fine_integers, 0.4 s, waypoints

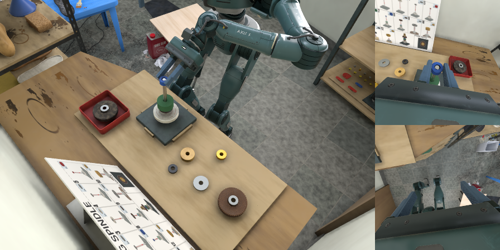R 368 -194 261, 0 0 -100, 0 -100 0, 110. L 562 165 231, 86 -8 -50, -10 -100 0, 27. Base. Camera 975 597 857, -44 -35 -83, -66 75 3
36848,-19398,26054,-31411,1,1,11000,56151,16456,23110,26777,-1311,15452,2688,0,0,0

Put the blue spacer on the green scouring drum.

36876,-19405,26125,-31412,0,1,11000,56151,16456,22310,26781,-1315,15454,1906,17,20,4
